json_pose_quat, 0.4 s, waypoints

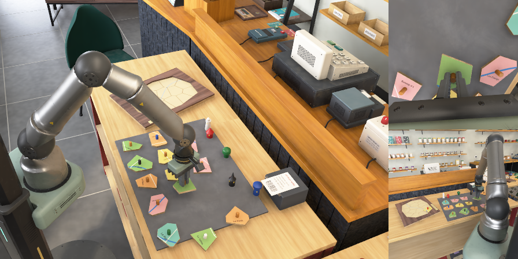R 284 -422 67, 0 0 -100, -96 28 0, 10. Base. Camera -535 -923 1134, 66 37 -65, 50 -87 1
{"arm": {"position": [0.284, -0.422, 0.067], "rotation": [0.000, 0.599, -0.801, 0.000], "gripper": 0.010}, "base": [0.000, 0.000, 0.000]}

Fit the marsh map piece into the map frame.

{"arm": {"position": [0.334, -0.356, 0.075], "rotation": [-0.001, 0.403, -0.915, -0.003], "gripper": 0.000}}
